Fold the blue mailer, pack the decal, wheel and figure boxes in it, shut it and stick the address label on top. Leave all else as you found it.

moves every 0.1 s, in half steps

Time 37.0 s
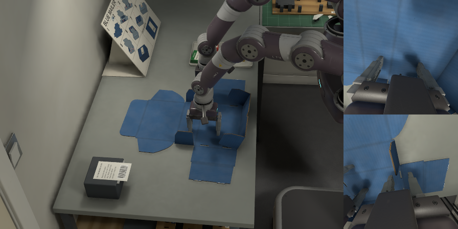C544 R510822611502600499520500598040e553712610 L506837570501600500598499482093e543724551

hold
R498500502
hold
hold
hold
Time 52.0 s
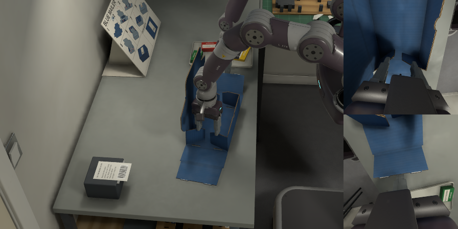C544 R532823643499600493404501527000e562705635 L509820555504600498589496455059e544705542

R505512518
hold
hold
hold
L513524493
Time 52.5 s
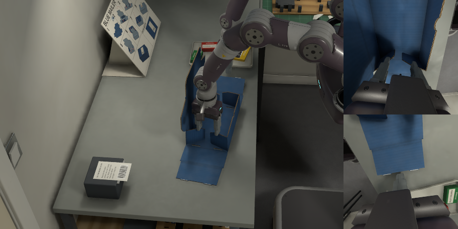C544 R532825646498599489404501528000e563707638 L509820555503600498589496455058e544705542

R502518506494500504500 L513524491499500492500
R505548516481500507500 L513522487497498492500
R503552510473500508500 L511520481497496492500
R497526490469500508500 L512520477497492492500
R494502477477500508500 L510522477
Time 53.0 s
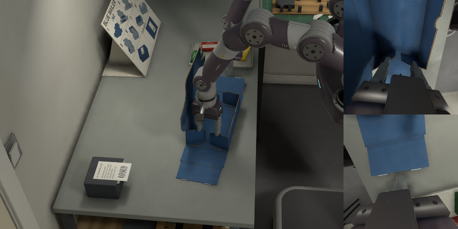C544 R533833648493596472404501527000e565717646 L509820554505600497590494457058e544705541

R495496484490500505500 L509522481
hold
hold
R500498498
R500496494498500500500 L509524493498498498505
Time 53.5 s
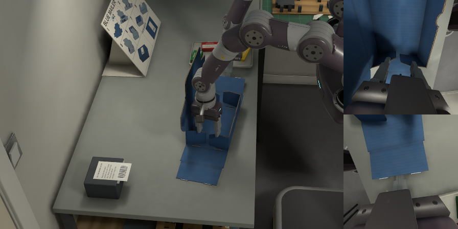C544 R532833646491594468404500527000e566718647 L509820553506600497591493458057e543705540

R496490478488500503500 L509522493500498500500
R489484459479500506500 L507522492502498502500
R486480443480500504500 L507524492502498500500
R487478437486500503500 L509522493
R489478437
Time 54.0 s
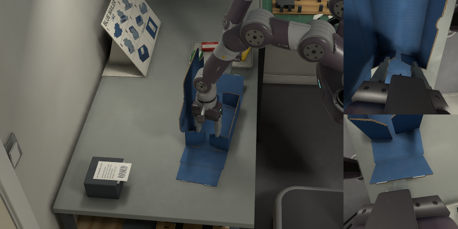C544 R530828636488589456404501527000e565717645 L509819553504600498591495459060e544704540

R491478437498506498500
R495468439494536479500
R492450445489572463500
R490442449487592455500
R486448447488598453530
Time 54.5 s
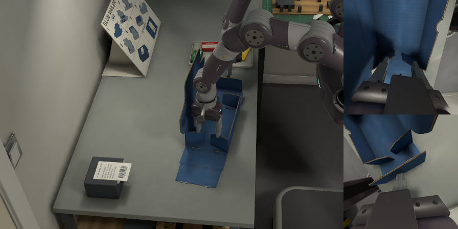C544 R528818622487589456426521564000e564706636 L509819552505600498591495459063e544704540

R484458451488600451500
R485472455490598451538
R485486457492598453500
R485498457495590458496
R484508453502558472500
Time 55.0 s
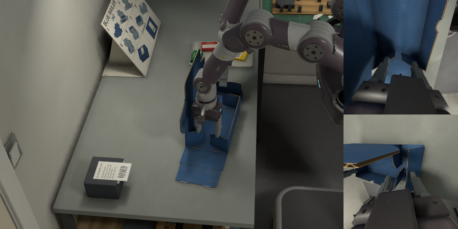C544 R523812611488591461514541590052e561698626 L509820552504600498591495459061e544704540

R480512448509522487493
R481520454510504495500
R483524465508500499500
R490518479
R497506492
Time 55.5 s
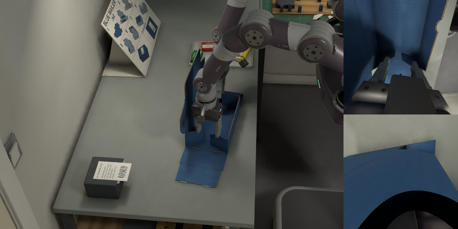C544 R519817601491594468526533591045e556702616 L509820552504600498591496459061e544704540

L510520495
hold
hold
R510502505504500498500 L511520493498504496500
R517506511508500497500 L511518489498508494500
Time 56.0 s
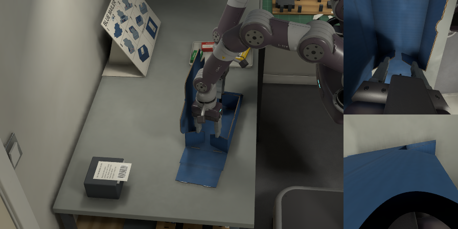C544 R520817601491595469526532591045e556701616 L509820552504600498591495459061e544704540

R522514506514500497500 L513518487497510492500
R523522494516500495500 L513518485497510492507
R514518477519500493500 L513520485497508492500
R500512468519500493500 L513524487497506492503
R493504463514500495500
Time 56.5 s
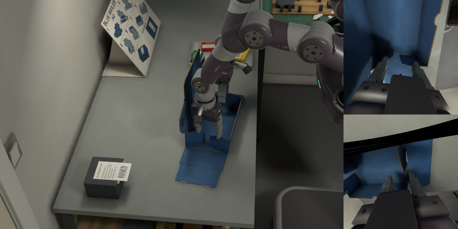C544 R523821599495598483527518595045e555702609 L509819551508600495587491452068e543705540

R492492467510500497500
R497456490 L509526493
R503424516502496500488
R507432541498480504500
R510462555496460506494
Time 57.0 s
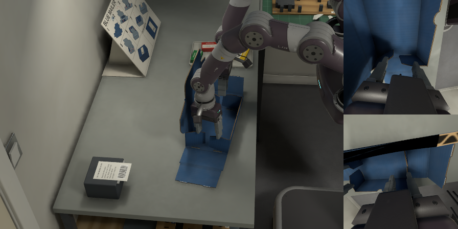C544 R523810600495599487522514597033e558692608 L509819551508600495587490451068e543705540

R513486565495450508500
R515494571495446510496
R514498573495446512500
R514498573497448512495
R516500573497448512500e511502561
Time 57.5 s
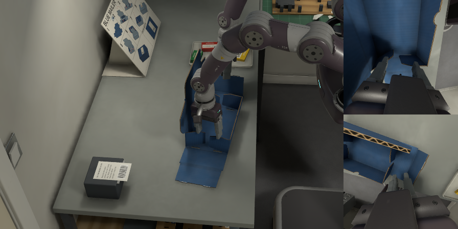C544 R527808618494598480474518595019e562691623 L509819551508600495587490451068e543705540

R516500573497446514495e511502561
R514500573497446514500
R515504569497448514500
R512516559499448516500
R509532545499448516500
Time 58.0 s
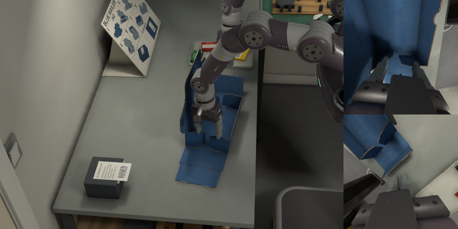C544 R531809637492596473431515571014e565694638 L509819551508600495587490451068e543705540

R504550530499448516500
R502564520499450518486
R501570512499450518500
R499564508499456518500
R500542504501472512500
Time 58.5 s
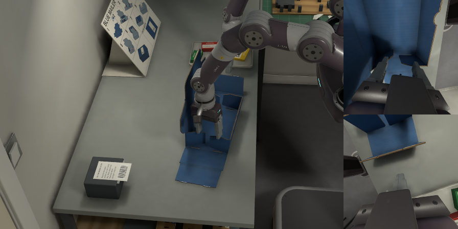C544 R532825644492594467406503533000e564710646 L509819551508600495587490451068e543705540

R500520500502488506500
hold
R498500498
R498498498500500500500
hold
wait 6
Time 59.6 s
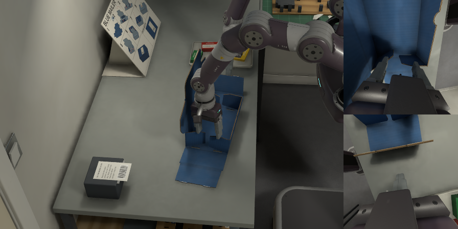C544 R532827644491594466404500527000e564712647 L509819551508600495587490451068e543705540

R492514469496500502500
R486528441490500503500
R483528429
R481518430496502502500
R482506440
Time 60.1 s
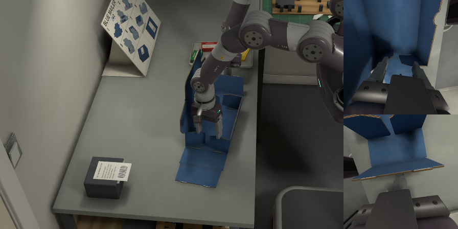C544 R529832631489592462404500528000e561717641 L509819551508600495587490451068e543705540

R488498453496500502500
R491482465
R492466473496500502500
R490456469494500502500
R491456465
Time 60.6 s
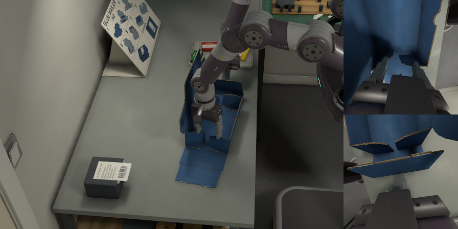C544 R526826623488590459404500528000e560712636 L509819551508600495587491451068e543705540

R494470473496500500500
hold
R499500492
hold
R499498490498506496500
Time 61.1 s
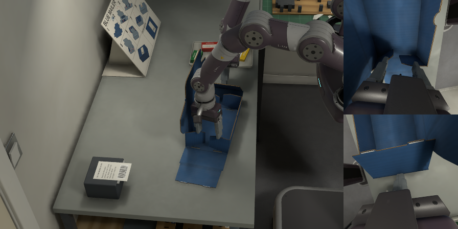C544 R526822620488590458404500528000e560709634 L509819551508600495587490451068e543705540

R498484468493538481500
R496470446489572465500
R493470439485592455500
R490478445484598453515
R487488457484600453500
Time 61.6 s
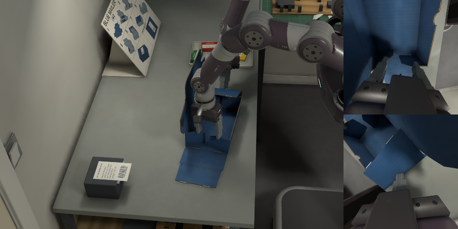C544 R524816610487589457442528576012e559702627 L509819551508600495587490451068e543705540

R489500465482598452532
R484506471484598453500
R482508475487590455500
R482506475498556472500
R486504471509522487500
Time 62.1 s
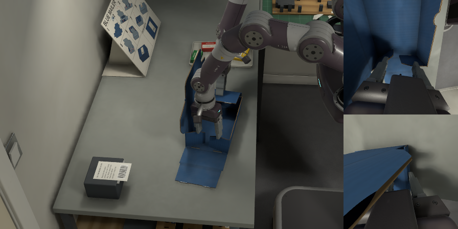C544 R521817603487590457523545586044e556703622 L509819551508600495587491451068e543705540

R490502469517504493500
R492502471519500493500
R493502481512498497500
hold
hold
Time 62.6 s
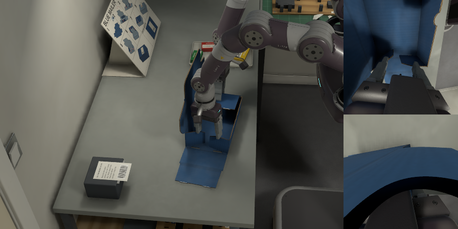C544 R519817599490594469527533590045e554701614 L509819551508600495587491451068e543705540

R500510496520498496496 L509526493502500498500
R502522498539498491500 L506526494502500502500
R500532498541498489492 L505526492502500502500
R498536502533500492488 L507526492502502502500
R494538504518500505500 L506526494
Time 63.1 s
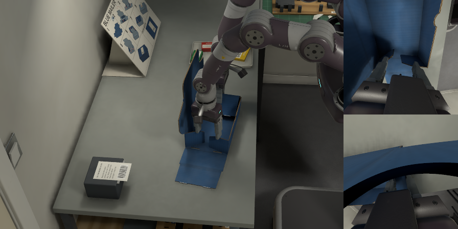C544 R520821600497600494529506596030e552703604 L508819551504600497587495450068e543704539

R490538503507498519496
R488532503500498524500
R490524503500498522500
R488516505501498518500
R491512507502498520500
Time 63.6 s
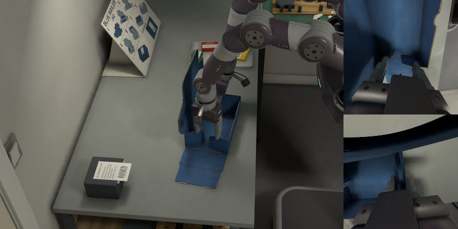C544 R517827601481598497527508596027e553707604 L508819551504600497586495450068e543704539

R491510509506498527500
R493512510514500531500 L509524493500498498500
R491514511518502531500
R493514512520504528500 L509526493
R495510514519504517500
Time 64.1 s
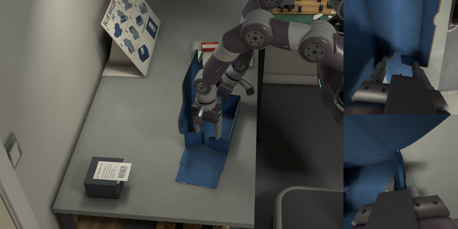C544 R514829601456589506526506596028e559711600 L508819551504600498587496450068e543704539

R499508514515504507491
R501508514
hold
R501510512506502498500
hold
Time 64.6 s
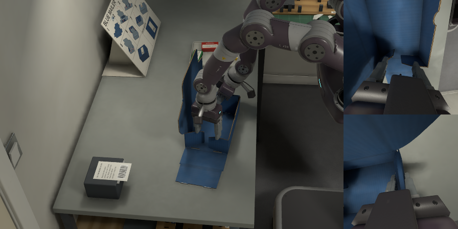C544 R514828602452587510527504596024e559712599 L508819551503600498587496450068e543704539

R499510510506502498494
R499510510506502498490
hold
R499510510508502499490
R499508510508502499490
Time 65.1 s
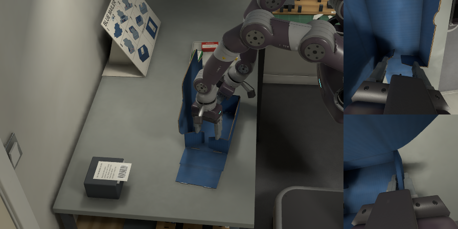C544 R514828602452587510527504596019e560712599 L508819551503600498587496450068e543704539

R499506508508502497490
R499504508
hold
R500504506506500498500
hold
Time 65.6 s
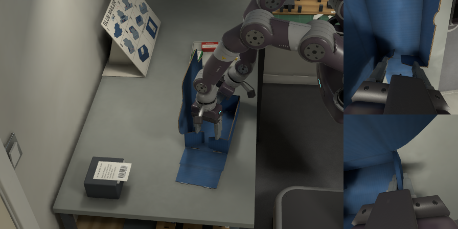C544 R515828603452587511528503596016e559712599 L508819551503600498587496450068e543704539

hold
R498502504
R498500504
hold
hold
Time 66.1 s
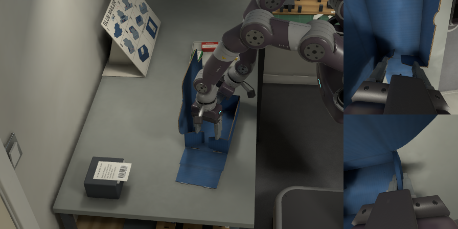C544 R515828603453587512528502596016e559712598 L508819551503600498587496450068e543704539

hold
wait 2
R500500504500500500500
R500500504496500502500
R500500502494500502500
R500500502494500502490
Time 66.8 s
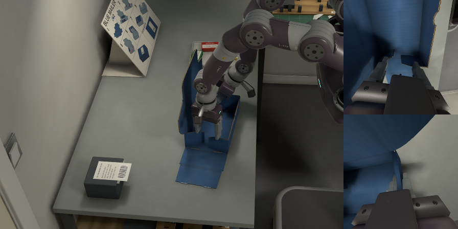C544 R515828603452587510528504596014e560712599 L508819551503600498587496450068e543704539

hold
hold
hold
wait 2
R498502502502500500504
R500504502506500498500
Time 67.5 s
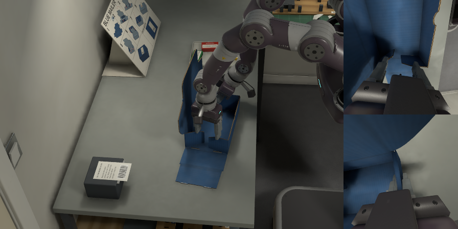C544 R515828603452587511528503596014e560712599 L508819551503600498587496450068e543704539

R500510502506500498500
R500516500
R500522500
R500528502
hold
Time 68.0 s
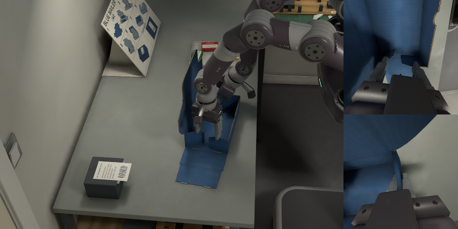C544 R514829603451586513528501596014e559712598 L508819551503600497587496450068e543704539

hold
hold
hold
R496502500500500500500
hold
hold
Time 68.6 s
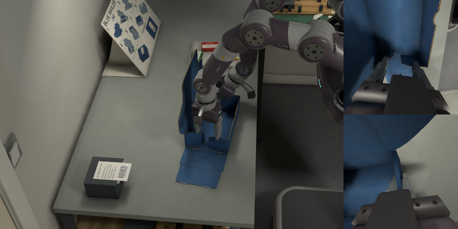C544 R514829603451586513528501596013e559712598 L508819551504600497587496450068e543704539

hold
R498500498
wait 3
R498500498500500500507
hold
hold
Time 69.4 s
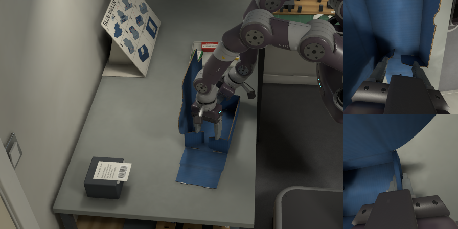C544 R514829603451586513527501596013e559712598 L508819551503600497587496450068e543704539

R500510500
R502526500500500498500
R502534500500502496500
R502534502
R502528502
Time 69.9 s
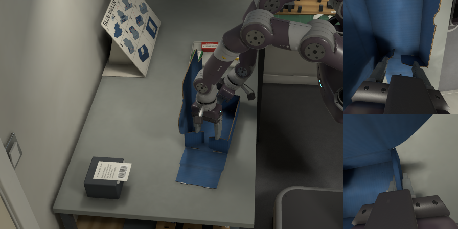C544 R515831603453587513528501596014e558715598 L508819551503600497587496450068e543704539

R500526502
R500526502500500500500
R500526502
hold
hold
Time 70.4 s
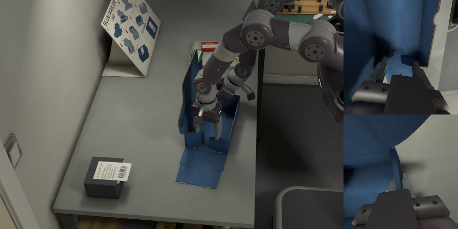C544 R515832603453588512528501596014e558715598 L508819551503600497587496450068e543704539

hold
R500518502502500502504 L507512485500484496500
R500512502 L504498470500470496460
L486484445500472498460
L466472423500484500460
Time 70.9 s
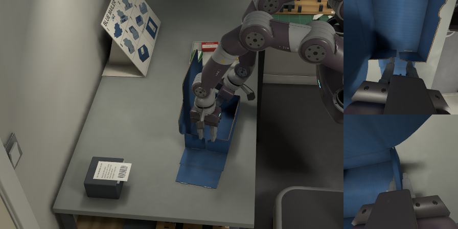C544 R515832603454588513528501596014e559714598 L506817543505600498593495464028e543702535

L463482409502492502466
L465504403500494504500
L469524401500494504500
L473536404500494504500
L475546406500496504500
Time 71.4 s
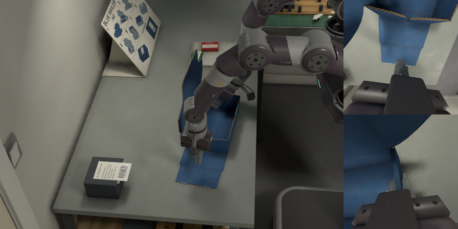C544 R515832603454588513528501596014e558714598 L498821518502600500595498469000e539706519

L477554410500496504500
L480568426500494504500
L486578447500494504500
L494562471
L499538492
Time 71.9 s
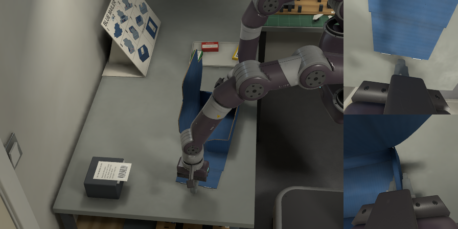C544 R515832603454588513528500596014e558714598 L494837503501600501596500473000e536723507

L500516500
hold
hold
L503506508
L505502514500498502500
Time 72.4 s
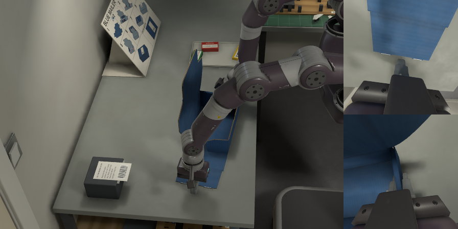C544 R515832603454588513528501596013e558715598 L494837504500600500596500473000e536724507

L506502521
L506502523500500500500
L507502519
L505500512
L505496512
